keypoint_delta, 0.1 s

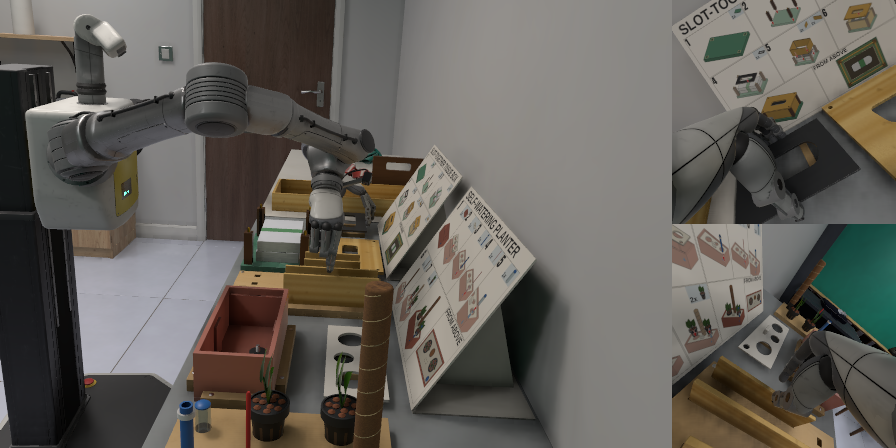R 11 428 1078, 0 100 -7, -1 -7 -100, 7, tips 16 34 134, 17 67 135, 7 47 81, -11 43 71. L 69 498 1607, -1 99 -14, -100 0 2, 95, tips 9 7 133, 25 -104 136, 6 -104 135, -11 -104 131. Base. Camera 539, 2 30 95, 100 -5 0

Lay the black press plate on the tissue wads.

R500500500500500504500500495t500500500i499500500m500500500r500500499 L499472499514500500484500500t500476502i499513502m500507500r500505501 B500500500
